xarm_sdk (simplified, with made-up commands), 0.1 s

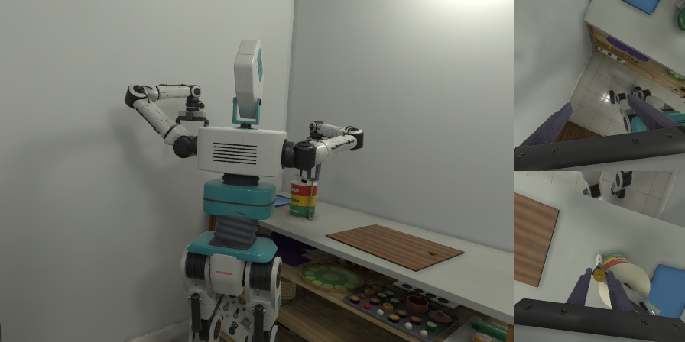R 535 -246 226, 0 0 -100, 46 89 0, 36. L 331 341 363, 0 0 -100, 0 -100 0, 128. Base. Camera -1365 -388 527, 96 22 -15, 23 -97 6
right.set_servo_cartesian([534.8, -245.5, 225.8, 180.0, 0.0, 152.9])
right.set_gripper_position(239)
left.set_servo_cartesian([330.7, 340.9, 363.1, 180.0, 0.0, 0.0])
left.set_gripper_position(850)
base.move(0.0, 0.0, 0.0)

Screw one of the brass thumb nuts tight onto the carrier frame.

right.set_servo_cartesian([534.7, -245.5, 226.2, 180.0, 0.0, 173.9])
right.set_gripper_position(0)
left.set_servo_cartesian([330.6, 340.8, 363.1, 180.0, 0.0, 0.0])
